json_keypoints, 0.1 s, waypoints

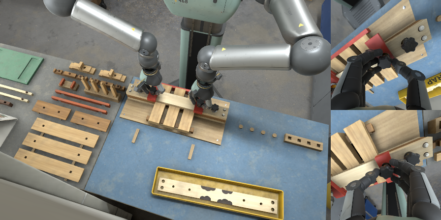R 369 -120 103, -1 0 -100, -32 -95 0, 29, tips 0 -23 145, 23 17 146, 0 24 146, -23 18 145. L 372 97 103, 0 0 -100, 61 79 1, 28, tips 0 21 144, 23 -16 145, 0 -25 146, -23 -16 145. Base. Camera 898 125 1064, -42 -15 -90, -29 96 -3
{"right": {"points": [370.1, -119.7, 222.9, 376.8, -96.6, 102.9, 361.4, -142.6, 103.0], "thumb": [0.0, -22.5, 144.8], "index": [23.0, 16.8, 145.6], "middle": [0.0, 23.7, 146.5], "ring": [-23.0, 17.9, 145.3]}, "left": {"points": [371.9, 96.4, 222.7, 387.2, 116.2, 102.9, 357.6, 77.8, 102.6], "thumb": [0.0, 21.4, 144.4], "index": [23.0, -16.1, 145.4], "middle": [0.0, -24.8, 146.5], "ring": [-23.0, -16.1, 145.2]}, "base": [0.0, 0.0, 0.000]}

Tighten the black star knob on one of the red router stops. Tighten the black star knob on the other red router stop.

{"right": {"points": [369.9, -121.7, 223.9, 381.5, -109.7, 103.8, 356.4, -132.8, 103.9], "thumb": [0.0, -13.0, 141.4], "index": [23.0, 16.6, 145.6], "middle": [0.0, 16.8, 144.6], "ring": [-23.0, 18.5, 145.3]}, "left": {"points": [370.6, 96.5, 223.1, 386.7, 103.4, 103.2, 355.7, 90.0, 103.0], "thumb": [0.0, 13.6, 141.7], "index": [23.0, -15.9, 145.5], "middle": [0.0, -15.9, 144.5], "ring": [-23.0, -15.9, 145.1]}, "base": [0.0, -0.1, 0.000]}
